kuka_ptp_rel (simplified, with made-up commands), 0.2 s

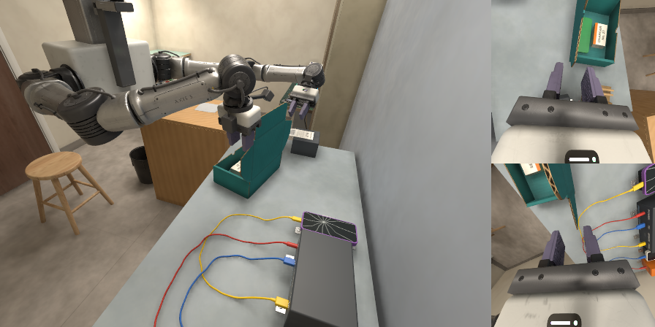R joints 93 13 -71 56 88 -100 -41, 664 -71 1040, 1 17 -99, 100 -9 0, 34. L joints 88 34 -76 40 128 -92 -83, 688 289 1007, -2 -75 -66, -100 4 -2, 33. Torso joints 227. Base. Camera 938 -526 1336, -40 72 -57, 85 52 5

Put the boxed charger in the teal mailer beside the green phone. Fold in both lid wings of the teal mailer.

R: PTP_REL {A1 0.05, A2 -0.41, A3 0.17, A4 -1.71, A5 -0.02, A6 0.15, A7 -3.24}
L: PTP_REL {A1 0.04, A2 -0.08, A3 -0.01, A4 -0.18, A5 -0.01, A6 -0.06, A7 -0.07}
